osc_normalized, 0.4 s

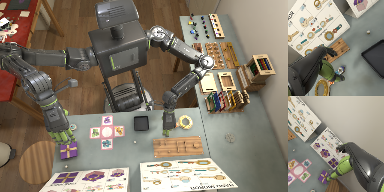R 411 -337 1221, -1 1 -100, 100 -5 -1, 96, tips 15 -12 123, 21 106 124, 4 106 125, -13 107 122, -28 104 102. L 478 98 861, 0 0 -100, -93 35 0, 78, tips 15 0 124, 24 -90 125, 7 -95 125, -10 -40 66, -22 -39 59. Base. Camera 711 -146 1940, -40 17 -90, 38 92 1

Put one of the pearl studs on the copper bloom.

[0.001, -0.006, -0.002, 0.000, 0.000, 0.000, -1.00, 0.000, 0.000, 0.000, 0.000, 0.000, 0.000, 0.000, 0.000, 0.000, 0.000, 0.000, 0.000, 0.000, 0.000, 0.000, 0.003, -0.558, 0.095, 0.014, 0.007, 0.162, 0.13, 0.001, -0.087, -0.002, 0.000, 0.116, -0.003, 0.000, 0.108, 0.000, 0.000, 0.000, 0.000, 0.000, 0.000, 0.000, 0.000, 0.000, 0.000]
